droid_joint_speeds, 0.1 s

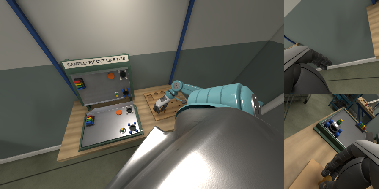R joints -41 51 29 104 94 -64 -76, 239 -439 59, 0 0 -100, 54 84 0, 9, tips 16 32 125, 24 55 126, 6 58 126. L joints 11 65 -5 144 49 -88 49, 362 302 255, 0 0 -100, -100 0 0, 96, tips 15 12 123, 21 -106 124, 4 -106 125. Torso joints 436. Base. Head -50 46. Camera 84 -62 634, 45 -53 -72, -76 -65 0

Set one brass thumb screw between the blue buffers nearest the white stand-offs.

[-0.05, 0.11, 0.11, 0.47, -0.11, -0.01, 0.55, 1.00, 0.010, 0.060, -0.019, -0.009, -0.026, -0.011, 0.000, -0.032, -0.009, 0.02, -0.01, -0.02, -0.01, 0.00, 0.00, -0.01, 0.00, 0.000, 0.000, 0.000, 0.000, 0.000, 0.000, 0.000, 0.000, 0.000, 0.000, 0.000, 0.000, 0.00, 0.00, 0.00]
